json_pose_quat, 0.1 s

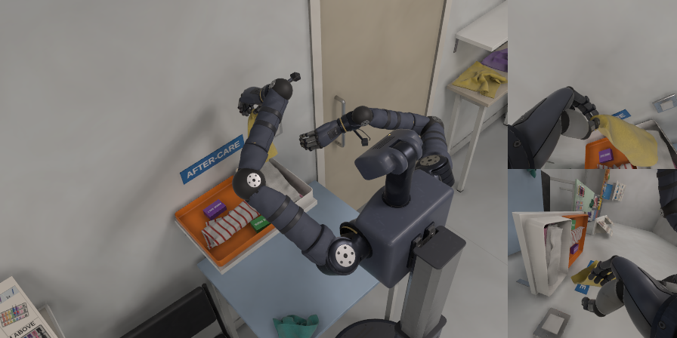R 521 -96 552, 85 22 -47, -25 97 0, 37, tips 14 21 124, 21 73 125, 4 73 125, -13 74 121, -27 75 109. L 608 70 752, 27 4 -96, -95 -13 -28, 1, tips 17 -41 122, 21 -58 125, 5 -56 125, -12 -53 122, -27 -55 109. Base. Camera -460 776 1763, 60 -37 -71, -63 -77 -13
{"right": {"position": [0.521, -0.096, 0.552], "rotation": [0.509, -0.110, 0.852, 0.066], "gripper": 0.037, "thumb": [0.014, 0.021, 0.124], "index": [0.021, 0.073, 0.125], "middle": [0.004, 0.073, 0.125], "ring": [-0.013, 0.074, 0.121], "little": [-0.027, 0.075, 0.109]}, "left": {"position": [0.608, 0.070, 0.752], "rotation": [0.104, -0.747, 0.650, -0.092], "gripper": 0.001, "thumb": [0.017, -0.041, 0.122], "index": [0.021, -0.058, 0.125], "middle": [0.005, -0.056, 0.125], "ring": [-0.012, -0.053, 0.122], "little": [-0.027, -0.055, 0.109]}, "base": [0.000, 0.000, 0.000]}

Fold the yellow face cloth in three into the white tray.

{"right": {"little": [-0.028, 0.075, 0.109]}, "left": {"gripper": 0.000, "thumb": [0.017, -0.047, 0.121], "index": [0.021, -0.053, 0.124], "middle": [0.005, -0.055, 0.124], "ring": [-0.013, -0.053, 0.122]}}
